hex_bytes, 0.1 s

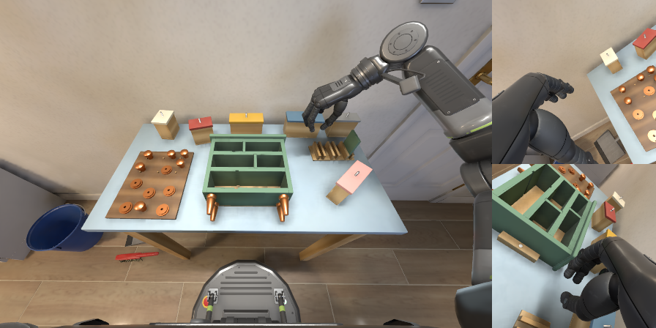R 212 319 382, -1 100 1, -100 -1 1, 18, tips 15 30 124, 24 63 125, 7 63 125, -10 40 66, -22 39 60. L -418 101 197, 0 100 0, 0 0 -100, 96, tips 15 12 123, 21 -106 124, 4 -106 125, -13 -107 122, -28 -104 102. Base. Head 0 46. Camera 468, 0 80 60, 100 0 0

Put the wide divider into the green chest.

7D56CC801800800800CF5800800800800800800800800800800800800800800800800800800800800800000800800800800800800800800800800800800800800800800800800800800
